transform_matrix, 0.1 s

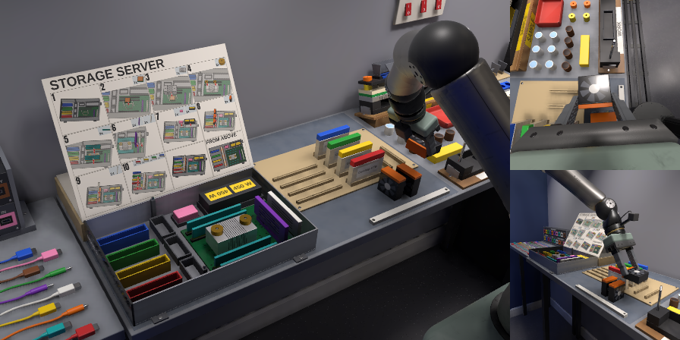R 523 -188 110, 5 -52 -85, -100 -9 0, 59. Camera -227 790 825, 68 -46 -57, -53 -85 4
matrix: 0.076 -0.996 0.047 0.523 -0.851 -0.089 -0.517 -0.188 0.519 -0.001 -0.855 0.110; gripper: 0.059

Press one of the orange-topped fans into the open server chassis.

matrix: 0.077 -0.996 0.046 0.526 -0.898 -0.089 -0.431 -0.147 0.434 -0.008 -0.901 0.139; gripper: 0.049
